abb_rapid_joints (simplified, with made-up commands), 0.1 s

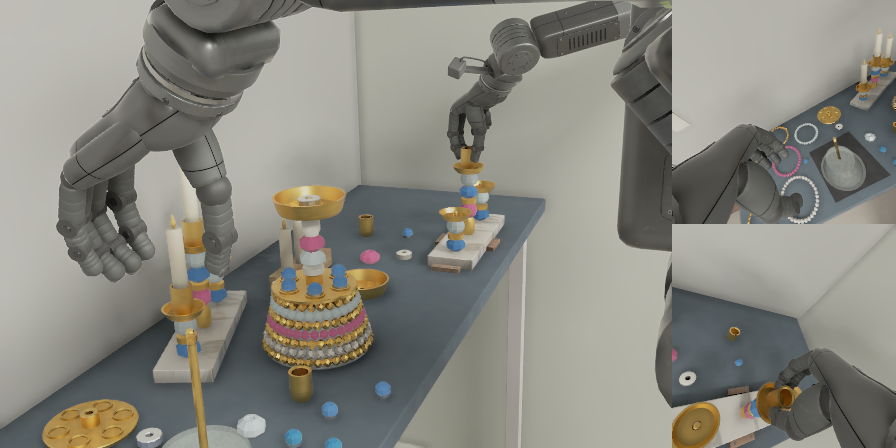R joints 41 96 -54 115 52 -61 74, 380 -519 176, 0 0 -100, 77 -63 0, 21, tips 16 28 124, 24 64 125, 7 65 125, -10 43 56, -22 42 51. L joints 48 117 -43 120 113 -49 13, 327 434 337, 1 -20 -98, -100 0 -1, 47, tips 15 -16 124, 21 -78 126, 4 -78 125, -12 -78 122, -27 -80 109. Torso joints 365. Base. Camera 13 841 518, 40 -86 -32, -91 -41 -5
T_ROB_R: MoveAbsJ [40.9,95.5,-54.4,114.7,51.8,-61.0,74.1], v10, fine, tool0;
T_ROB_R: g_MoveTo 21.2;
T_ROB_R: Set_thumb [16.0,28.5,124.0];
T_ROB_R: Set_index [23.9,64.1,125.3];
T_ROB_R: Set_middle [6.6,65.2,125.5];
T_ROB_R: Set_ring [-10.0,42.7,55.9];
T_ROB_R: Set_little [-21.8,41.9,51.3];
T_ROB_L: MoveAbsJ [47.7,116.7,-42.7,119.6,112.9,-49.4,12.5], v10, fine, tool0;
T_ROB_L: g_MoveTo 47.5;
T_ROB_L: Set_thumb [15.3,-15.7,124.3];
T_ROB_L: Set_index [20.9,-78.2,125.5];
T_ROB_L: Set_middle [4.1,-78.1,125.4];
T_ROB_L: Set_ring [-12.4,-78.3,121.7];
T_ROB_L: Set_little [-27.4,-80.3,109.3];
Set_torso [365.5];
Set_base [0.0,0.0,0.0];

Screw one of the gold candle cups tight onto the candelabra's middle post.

T_ROB_R: MoveAbsJ [43.2,84.7,-50.6,112.6,46.9,-88.5,97.2], v500, fine, tool0;
T_ROB_R: g_MoveTo 6.4;
T_ROB_R: Set_thumb [17.0,46.9,118.3];
T_ROB_R: Set_index [22.0,53.5,122.2];
T_ROB_R: Set_middle [6.1,53.7,121.2];
T_ROB_R: Set_ring [-10.1,43.1,55.7];
T_ROB_R: Set_little [-21.4,41.8,51.2];
T_ROB_L: g_MoveTo 47.7;
T_ROB_L: Set_thumb [15.4,-15.5,124.3];
T_ROB_L: Set_index [20.9,-78.4,125.6];
T_ROB_L: Set_middle [4.1,-78.2,125.3];
T_ROB_L: Set_ring [-12.4,-78.1,121.7];
T_ROB_L: Set_little [-27.4,-80.1,109.3];
Set_base [-0.1,0.0,0.0];
